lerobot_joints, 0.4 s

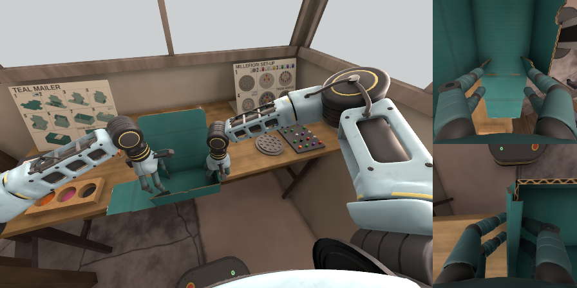R joints 109 29 -127 106 100 -60 -18, 436 -110 832, 0 0 -100, 4 100 0, 3, tips 19 -2 129, 19 17 128, -19 17 128, -19 -2 128. L joints 74 40 -76 107 81 -94 63, 447 114 890, -1 -6 -100, -100 4 0, 72, tips 18 46 132, 19 -42 132, -19 -43 132, -19 43 132. Torso joints 650. Base. Camera 132 -21 1350, 66 -18 -73, -26 -97 0
{"right_j1.pos": 108.7, "right_j2.pos": 28.8, "right_j3.pos": -126.7, "right_j4.pos": 106.2, "right_j5.pos": 99.6, "right_j6.pos": -59.9, "right_j7.pos": -18.2, "right_grip.pos": 3, "right_thumb_x.pos": 18.9, "right_thumb_y.pos": -2.2, "right_thumb_z.pos": 128.8, "right_index_x.pos": 18.6, "right_index_y.pos": 17.3, "right_index_z.pos": 127.9, "right_middle_x.pos": -18.6, "right_middle_y.pos": 17.4, "right_middle_z.pos": 128.1, "right_ring_x.pos": -18.6, "right_ring_y.pos": -2.1, "right_ring_z.pos": 128.4, "left_j1.pos": 73.9, "left_j2.pos": 39.7, "left_j3.pos": -76.3, "left_j4.pos": 106.9, "left_j5.pos": 80.7, "left_j6.pos": -93.6, "left_j7.pos": 62.7, "left_grip.pos": 64, "left_thumb_x.pos": 18.3, "left_thumb_y.pos": 45.9, "left_thumb_z.pos": 131.9, "left_index_x.pos": 18.6, "left_index_y.pos": -42.0, "left_index_z.pos": 131.7, "left_middle_x.pos": -18.6, "left_middle_y.pos": -43.1, "left_middle_z.pos": 131.9, "left_ring_x.pos": -18.6, "left_ring_y.pos": 42.8, "left_ring_z.pos": 132.0, "t1.pos": 649.8, "forward.pos": 0.0, "left.pos": 0.0, "turn_left.pos": 0.0}

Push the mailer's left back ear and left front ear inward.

{"right_j1.pos": 108.7, "right_j2.pos": 28.8, "right_j3.pos": -126.7, "right_j4.pos": 106.2, "right_j5.pos": 99.6, "right_j6.pos": -59.9, "right_j7.pos": -18.2, "right_grip.pos": 0, "right_thumb_x.pos": 18.9, "right_thumb_y.pos": 11.7, "right_thumb_z.pos": 121.0, "right_index_x.pos": 18.6, "right_index_y.pos": -7.7, "right_index_z.pos": 113.9, "right_middle_x.pos": -18.6, "right_middle_y.pos": -7.6, "right_middle_z.pos": 114.1, "right_ring_x.pos": -19.6, "right_ring_y.pos": 16.9, "right_ring_z.pos": 116.4, "left_j1.pos": 74.7, "left_j2.pos": 42.8, "left_j3.pos": -73.3, "left_j4.pos": 109.4, "left_j5.pos": 84.1, "left_j6.pos": -94.4, "left_j7.pos": 62.1, "left_grip.pos": 77, "left_thumb_x.pos": 18.4, "left_thumb_y.pos": 51.5, "left_thumb_z.pos": 130.9, "left_index_x.pos": 18.6, "left_index_y.pos": -51.1, "left_index_z.pos": 130.8, "left_middle_x.pos": -18.6, "left_middle_y.pos": -51.4, "left_middle_z.pos": 131.0, "left_ring_x.pos": -18.6, "left_ring_y.pos": 51.7, "left_ring_z.pos": 131.1, "t1.pos": 649.8, "forward.pos": -0.1, "left.pos": 0.1, "turn_left.pos": 0.0}
